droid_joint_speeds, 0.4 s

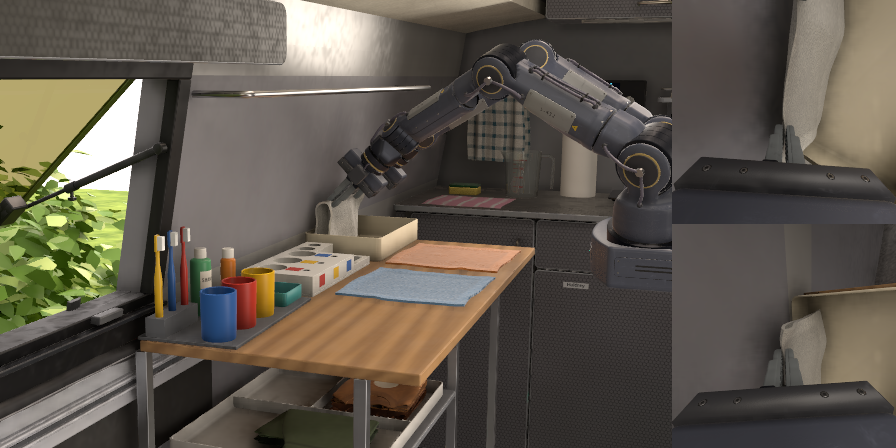R joints -9 59 -5 66 -60 19 -38, 764 -137 955, 72 0 -70, -70 0 -72, 4. L joints -18 66 1 58 -68 29 -26, 763 22 955, 72 0 -69, -69 0 -72, 4. Torso joints 540. Base. Camera 20 1994 1239, 35 -92 -16, -94 -35 0

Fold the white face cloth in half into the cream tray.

[0.11, 0.00, 0.20, 0.04, 0.13, 0.22, -0.23, 1.00, 0.08, 0.00, 0.17, 0.03, 0.19, 0.18, -0.24, 0.98, 0.000, 0.000, 0.000, 0.000]
